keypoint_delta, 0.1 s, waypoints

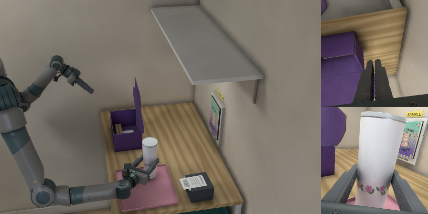R -50 1230 1561, 46 4 89, 89 1 -46, 67. L -408 1114 2056, 65 75 13, -18 -2 98, 4. Base. Camera 2200, 0 51 86, 100 0 0

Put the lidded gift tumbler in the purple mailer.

R472451518498534494488524505 L500500500499499504500500495 B499500500
